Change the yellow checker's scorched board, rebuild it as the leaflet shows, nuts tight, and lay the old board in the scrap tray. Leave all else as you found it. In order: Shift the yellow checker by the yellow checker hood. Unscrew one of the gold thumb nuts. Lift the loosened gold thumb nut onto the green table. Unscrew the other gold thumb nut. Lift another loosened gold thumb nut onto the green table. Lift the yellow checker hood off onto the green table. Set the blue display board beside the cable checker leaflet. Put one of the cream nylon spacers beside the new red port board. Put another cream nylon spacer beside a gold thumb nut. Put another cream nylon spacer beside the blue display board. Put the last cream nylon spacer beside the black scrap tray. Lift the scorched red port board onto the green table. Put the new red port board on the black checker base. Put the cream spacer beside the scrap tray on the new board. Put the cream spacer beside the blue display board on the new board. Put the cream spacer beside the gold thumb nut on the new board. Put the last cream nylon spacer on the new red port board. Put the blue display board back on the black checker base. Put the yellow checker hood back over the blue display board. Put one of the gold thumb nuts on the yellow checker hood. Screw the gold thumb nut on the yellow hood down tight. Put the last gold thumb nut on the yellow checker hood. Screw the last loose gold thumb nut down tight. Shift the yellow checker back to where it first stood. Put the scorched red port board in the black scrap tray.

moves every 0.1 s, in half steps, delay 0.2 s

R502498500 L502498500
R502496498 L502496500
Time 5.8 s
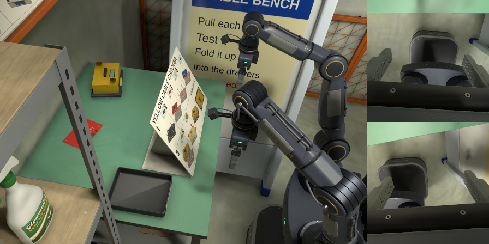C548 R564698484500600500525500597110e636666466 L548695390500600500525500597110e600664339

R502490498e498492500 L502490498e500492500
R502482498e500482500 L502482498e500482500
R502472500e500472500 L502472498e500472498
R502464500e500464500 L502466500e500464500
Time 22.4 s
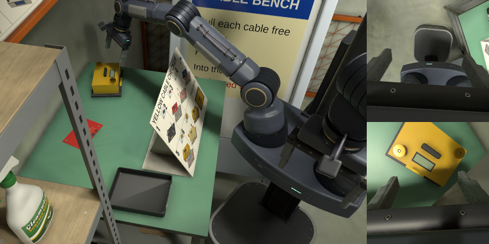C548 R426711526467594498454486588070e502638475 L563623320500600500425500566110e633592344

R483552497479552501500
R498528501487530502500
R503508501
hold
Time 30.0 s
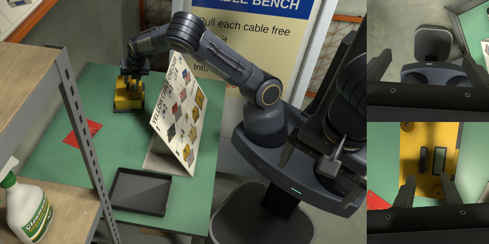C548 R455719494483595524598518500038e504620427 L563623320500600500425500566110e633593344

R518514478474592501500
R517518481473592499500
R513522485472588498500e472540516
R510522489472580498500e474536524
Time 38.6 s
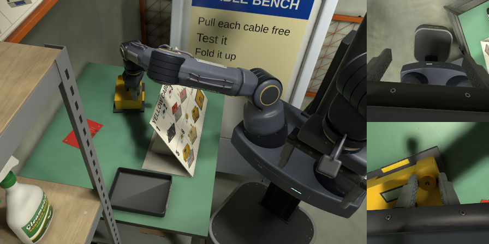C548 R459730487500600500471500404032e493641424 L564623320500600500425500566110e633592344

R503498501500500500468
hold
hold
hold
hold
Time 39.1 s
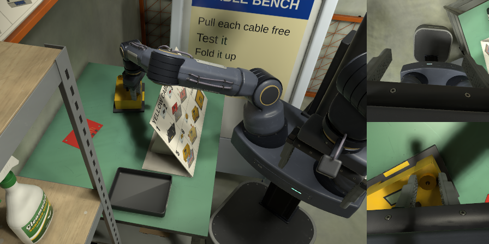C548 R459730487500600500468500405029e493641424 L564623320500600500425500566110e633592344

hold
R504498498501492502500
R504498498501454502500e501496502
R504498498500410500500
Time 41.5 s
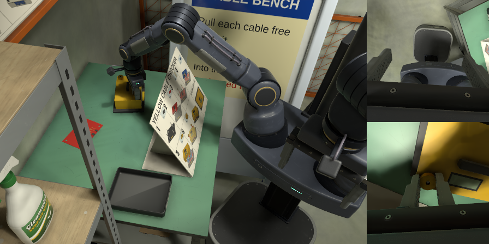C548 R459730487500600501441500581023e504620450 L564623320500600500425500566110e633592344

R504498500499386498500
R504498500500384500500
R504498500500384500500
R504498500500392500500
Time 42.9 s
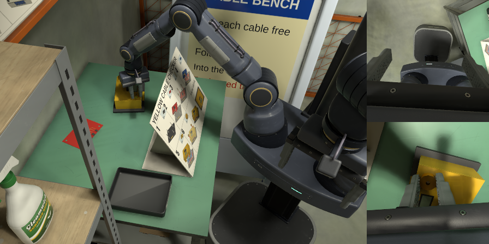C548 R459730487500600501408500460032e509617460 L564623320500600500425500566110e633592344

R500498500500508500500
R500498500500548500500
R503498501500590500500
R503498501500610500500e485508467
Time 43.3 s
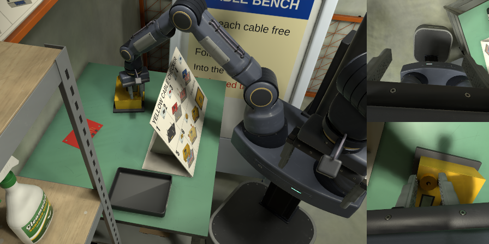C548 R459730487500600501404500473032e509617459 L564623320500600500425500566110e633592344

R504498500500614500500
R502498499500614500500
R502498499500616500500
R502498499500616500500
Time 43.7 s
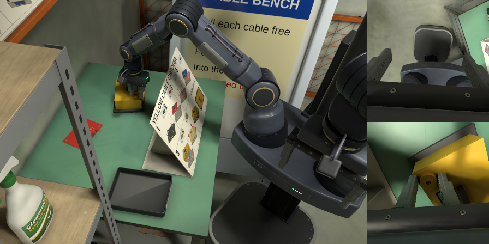C548 R459730487501600500420500560032e506619453 L564623320500600500425500566110e633592344

R503498501500616500500
R503498501500614500500e484514466
R502498499500616500500
R504498498500616500500
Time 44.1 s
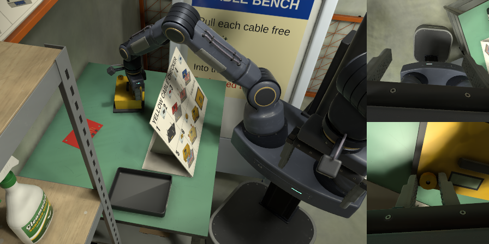C548 R459730487501600500481500598032e503621447 L564623320500600500425500566110e633592344

R503498501500616500500
R503498501500614500500
R502498499501614502500e486522467
R504500498500614500500
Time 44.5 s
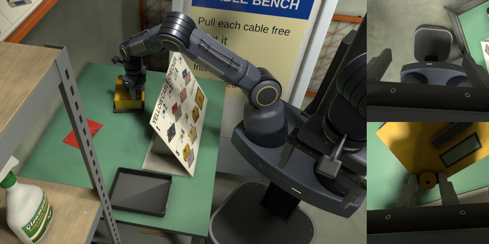C548 R459730487500600499561500580032e500624441 L564623320500600500425500566110e633592344

R503498501500614500500
R501498502500614500500
R503498501500614500500
R504498498500614500500e488526470
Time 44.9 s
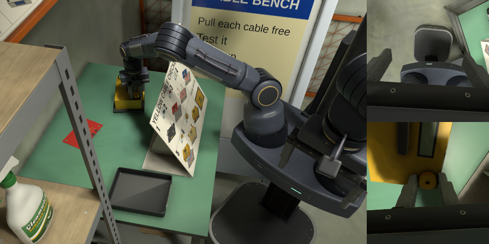C548 R459730487500600499600500499032e498629435 L564623320500600500425500566110e633592344

R504498500500616500500
R502498499500616500500
R501498502501614502500e491528476
R503498501503614501500
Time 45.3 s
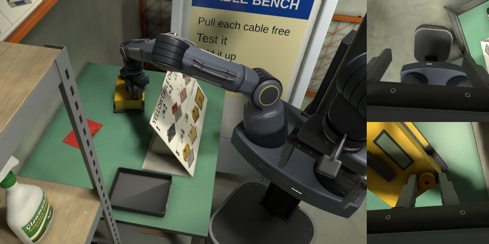C548 R459730487500600499573500432032e495634429 L564623320500600500425500566110e633592344

R503498501500614500500
R503498501500616500500
R503498501500608500500e491528482
R502498499500570500500
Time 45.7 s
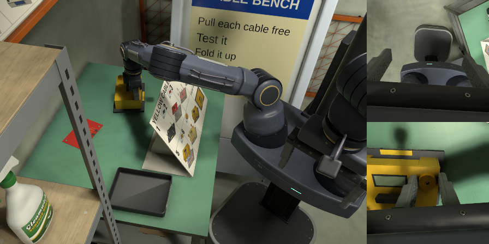C548 R459730487500600500489500401032e494639425 L564623320500600500425500566110e633593344

R502498499500526500500
hold
R503498501500500500468
hold
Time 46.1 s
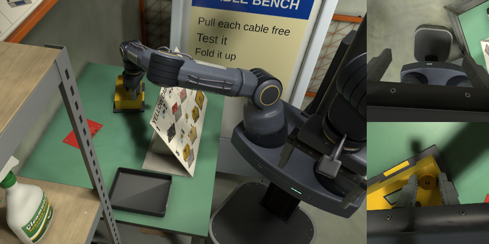C548 R459730487500600500469500405032e493642423 L564623320500600500425500566110e633592344

hold
hold
hold
hold
R504498498501492502500
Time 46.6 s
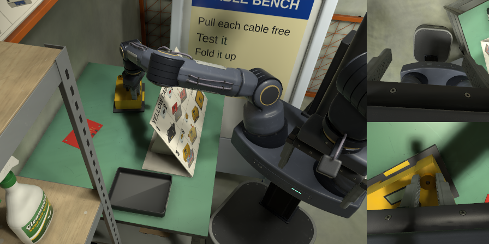C548 R459730487500600500469500405023e493642423 L564623320500600500425500566110e633592344

R504498498500454500500
R504498498500412500500
R504498500500388500500e506478517
R504498500500384500500
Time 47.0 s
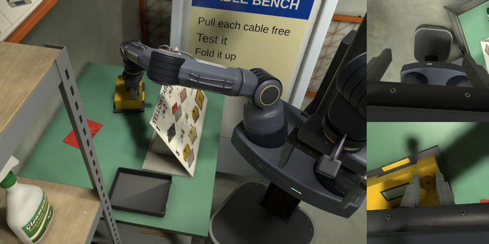C548 R459730487500600501510501400023e494639425 L564623320500600500425500566110e633592344

R504498498500384500500
R504498498500386500500e508478521
R504498498499382498500
R504498498499382498500
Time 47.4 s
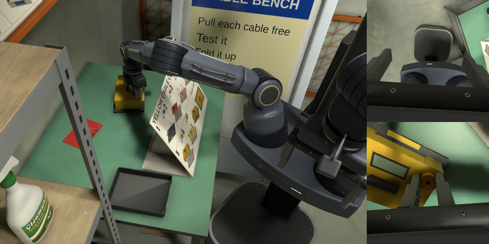C548 R459730487499600500573501432023e496634429 L564623320500600500425500566110e633593344

R504498498499384498500
R504498498497384499500e508478527
R504498498497384499500
R504498498499382498500
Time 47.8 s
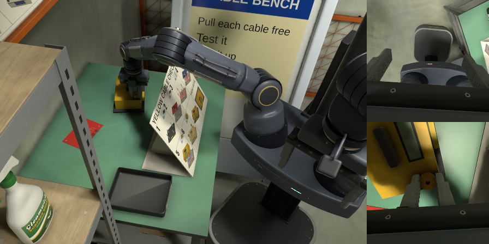C548 R459730487500600500598500520023e498629434 L564623320500600500425500566110e633592344

R504498498500384500500
R504498500500386500500e510484526
R504498500499384498500
R504498500499386498500
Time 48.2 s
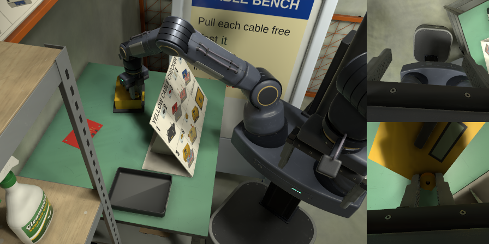C548 R459730487500600500559500581023e500624440 L564623320500600500425500566110e633592344

R504498500499384498500
R504498500500386500500
R504498500500386500500
R504498500499384498500e510492526
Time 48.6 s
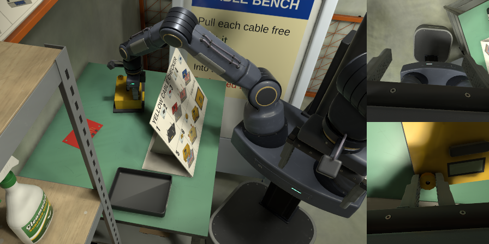C548 R459730487500600500480500598023e503621447 L564623320500600500425500566110e633592344

R504498500499384498500
R504498500500384500500
R504498500500386500500
R504498500499386498500
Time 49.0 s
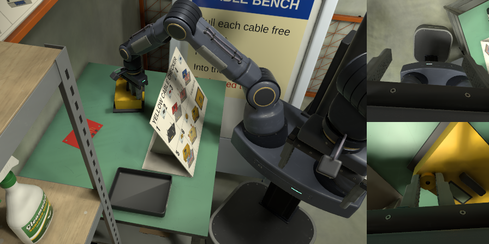C548 R459730487500600501409500541023e506618453 L563623320500600500425500566110e633592344

R504498500499386498500e509498524
R504498500499392498500
R504498500500430500500
R504498500500472500500
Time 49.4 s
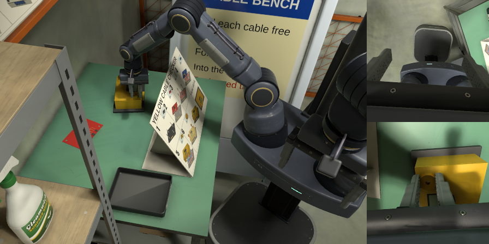C548 R459730487500600501406500465023e508617458 L563623320500600500425500566110e633593344

hold
hold
R504498500499502498510
R504498500499502498509
hold
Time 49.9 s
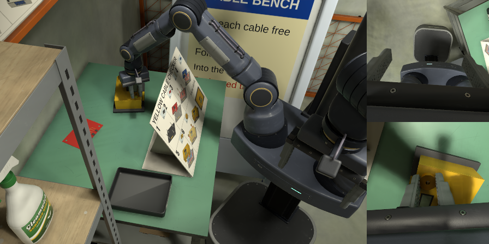C548 R459730487500600500408500460023e509617459 L563623320500600500425500566110e633593344

hold
R503498501
hold
R500498500500508500500
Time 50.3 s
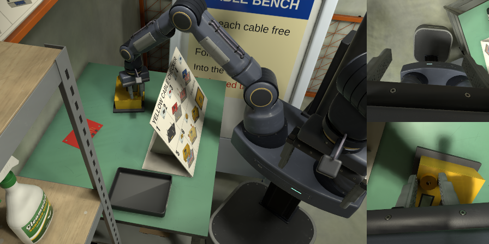C548 R459730487500600500408500460032e509617459 L564623320500600500425500566110e633593344

R502498499501546502500
R502498499501588502500
R504498500500612500500
R503498501500618500500e482510467
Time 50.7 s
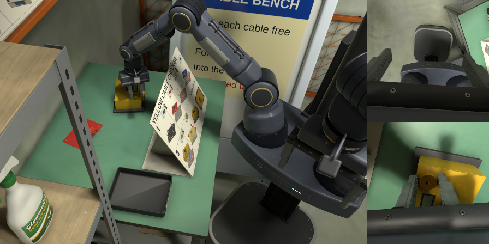C548 R459730487500600501402500481032e508617457 L564623320500600500425500566110e633593344

R503498501500616500500
R502498499500616500500
R502498499500614500500
R502498499500616500500
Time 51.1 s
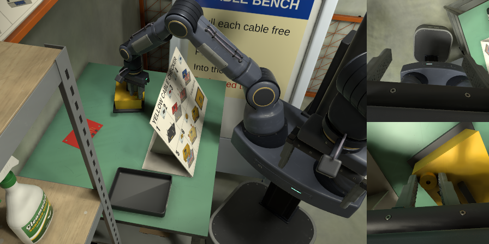C548 R459730487501600500427500568032e505619451 L564623320500600500425500566110e633592344

R503498501500614500500
R503498501500616500500e485516465
R502498499500616500500
R502498499500616500500
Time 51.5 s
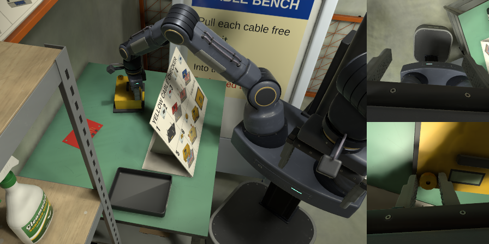C548 R459730487501600499502501600032e502622445 L564623320500600500425500566110e633592344

R504498500500614500500
R503498501500614500500
R502500499500616500500e485524465
R503498501503616501500
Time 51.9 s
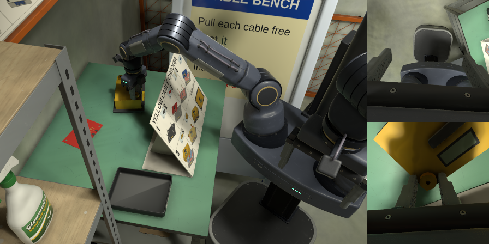C548 R459730487500600499575500566032e500625439 L564623320500600500425500566110e633592344

R504498498500618500500
R503498501500614500500
R504498503500614500500e487528473
R503498501501614502500
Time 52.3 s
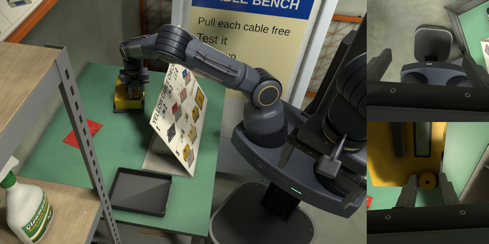C548 R459730487500600499600500498032e497630433 L564623320500600500425500566110e633592344

R502498499501614502500
R502498499500616500500
R502498499500614500500e490530478
R503498501500616500500
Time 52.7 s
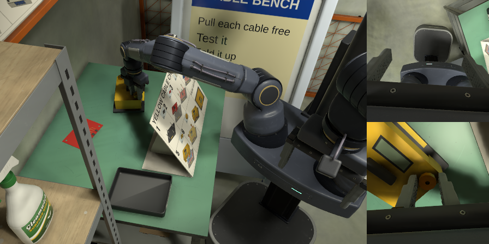C548 R459730487500600500558500418032e495635428 L564623320500600500425500566110e633592344

R503498501500614500500
R503498501501608502500e492526484
R503498501501568502500
R502498499500526500500
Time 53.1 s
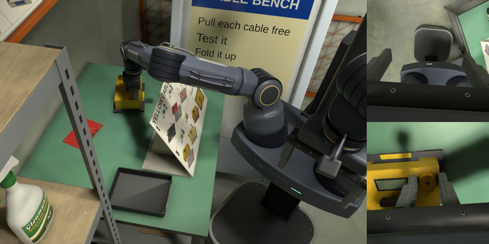C548 R459730487500600500489500401032e493641424 L564623320500600500425500566110e633592344

R502498499500504500500
R503500501500500500468
hold
hold
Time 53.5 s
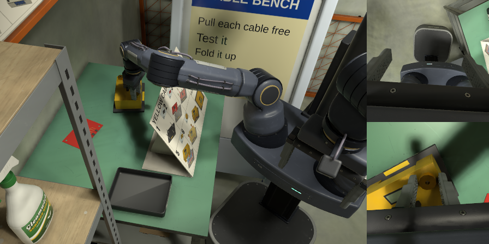C548 R459730487500600500468500405032e493641423 L564623320500600500425500566110e633592344

hold
hold
hold
R502498499500492500500
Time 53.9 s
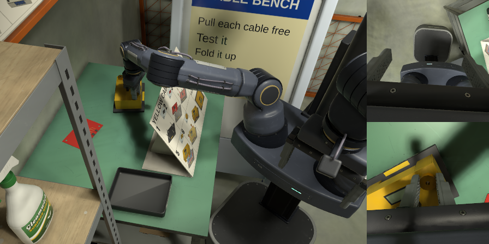C548 R459730487500600500469500405023e493642423 L564623320500600500425500566110e633592344

R502496499500454500500
R502496499500412500500e505482511
R503496501500388500500
R503498501500386500500
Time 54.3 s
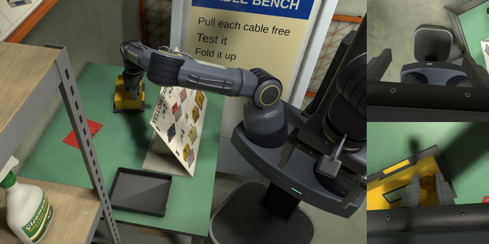C548 R459730487500600500500500400023e494639425 L564623320500600500425500566110e633592344

R504498500500384500500e507476519
R504496498500382500500
R504496498500386500500
R504496498500386500500
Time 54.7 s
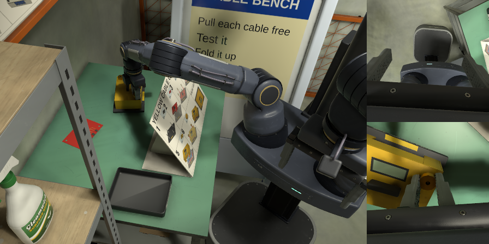C548 R459730487500600500575500434023e495634429 L563623320500600500425500566110e633592344

R504498498500384500500e509480524
R504498498499384498500
R504498498499384498500
R504498498500384500500
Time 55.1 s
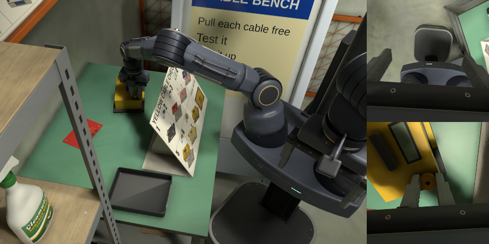C548 R459730487500600500600500499023e498629434 L564623320500600500425500566110e633593344

R504498498499384498500e510482526
R504498500499382498500
R504498500499384498500
R504498500499384498500e511484528
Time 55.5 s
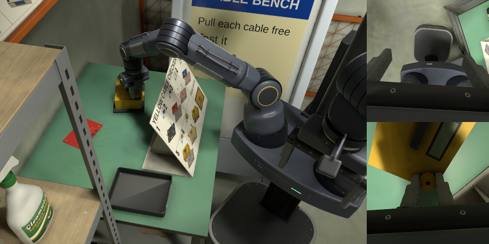C548 R459730487500600500559500581023e500624440 L564623320500600500425500566110e633593344

R504498500500386500500
R504498500500386500500
R504498500499384498500e511490528
R504498500499384498500
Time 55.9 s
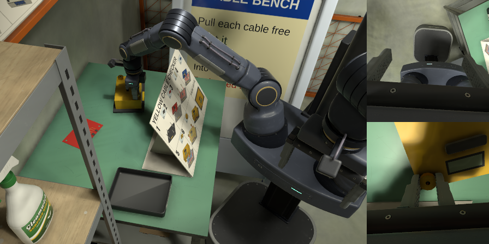C548 R459730487500600500491500600023e503621446 L564623320500600500425500566110e633592344

R504498500500386500500
R504498500500382500500
R504498500499386498500e509494524
R504498500499384498500
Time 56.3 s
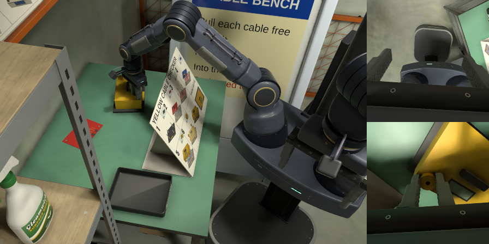C548 R459730487500600500420500560023e506618453 L564623320500600500425500566110e633592344

R504498500500386500500
R504498500500390500500
R503498501499430498500
hold
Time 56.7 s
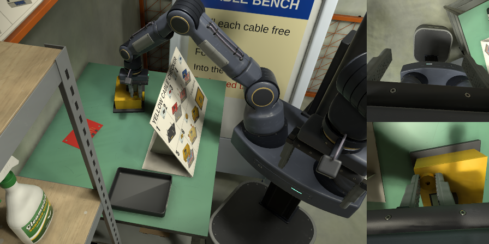C548 R459730487500600501402500480023e508617458 L563623320500600500425500566110e633592344

R503498501500496500500
hold
hold
R503498501500500500510
R503498501500500500509
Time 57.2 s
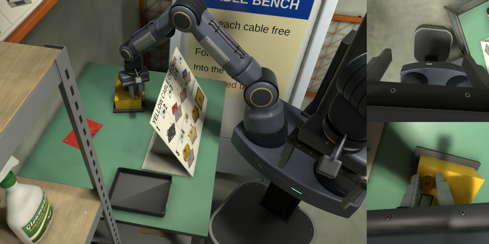C548 R459730487500600500408500460023e509617459 L564623320500600500425500566110e633592344

hold
hold
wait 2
R504496498500508500500
R504498498500546500500
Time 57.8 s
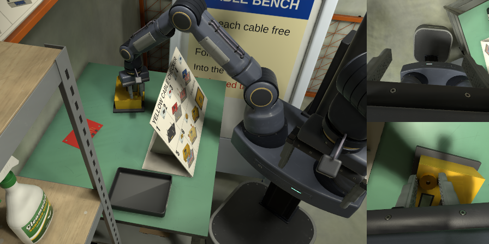C548 R459730488500600500408500461032e509617459 L564623320500600500425500566110e633592344

R502498499500588500500
R503498501500610500500e485508467
R503498501500616500500
R502498499500616500500
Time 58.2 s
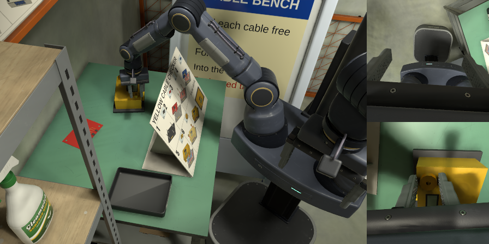C548 R459730487500600500400500502032e507618455 L564623320500600500425500566110e633592344

R503498501500618500500
R503498501500614500500
R503498501500616500500
R502498499502614499500e485516463
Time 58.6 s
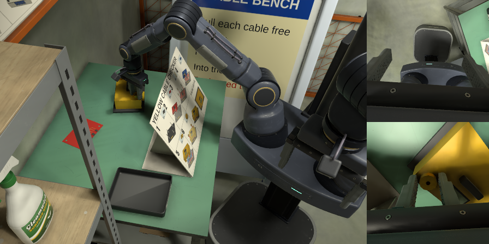C548 R459730487501600500443501582032e504620450 L564623320500600500425500566110e633592344

R504498498502616499500
R502498499500616500500
R503498501501614502500
R503498501501616502500e485520467
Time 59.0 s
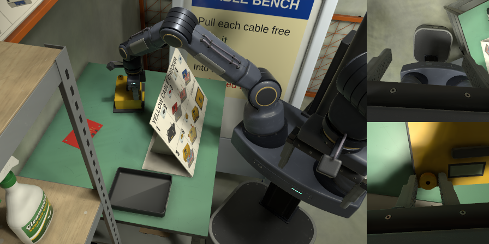C548 R459730487501600500522500598032e501623443 L563623320500600500425500566110e633593344

R504498500500616500500
R503498501500616500500
R502498499500614500500
R502498499500614500500e488524470
